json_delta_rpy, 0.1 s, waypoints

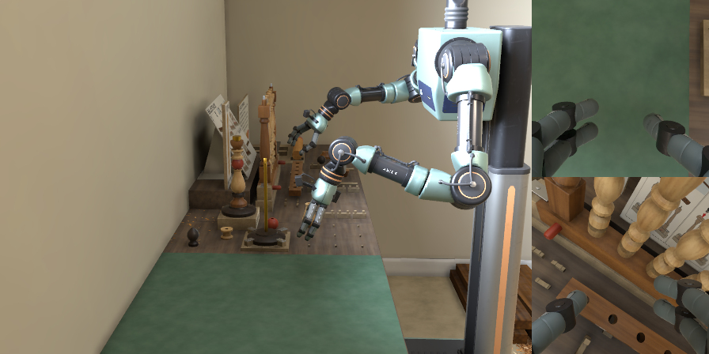R 517 -404 182, 65 10 -75, 51 -79 33, 58, tips 0 -38 146, 12 37 147, -12 37 147. L 480 329 119, 42 1 -91, 3 -100 0, 39, tips 0 29 145, 12 -27 147, -12 -27 147. Base. Camera 461 1866 681, 7 -96 -26, -100 -7 -1

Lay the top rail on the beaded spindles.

{"right": {"position": {"x": -6.3, "y": -25.0, "z": -21.2}, "rotation": {"roll": -7.5, "pitch": 8.4, "yaw": 6.9}, "thumb": {"thumb_x": 0.0, "thumb_y": -0.3, "thumb_z": 0.0}, "index": {"index_x": 0.0, "index_y": 0.3, "index_z": 0.0}, "middle": {"middle_x": 0.0, "middle_y": 0.3, "middle_z": 0.0}}, "left": {"position": {"x": 0.0, "y": -0.5, "z": 0.2}, "rotation": {"roll": 0.0, "pitch": -0.9, "yaw": -0.2}, "grip": 0.30, "thumb": {"thumb_x": 0.0, "thumb_y": -0.7, "thumb_z": 0.0}, "index": {"index_x": 0.0, "index_y": -0.1, "index_z": -0.1}, "middle": {"middle_x": 0.0, "middle_y": 0.4, "middle_z": -0.1}}, "base": {"forward": 0.0, "left": 0.2, "turn_left": 0.0}}
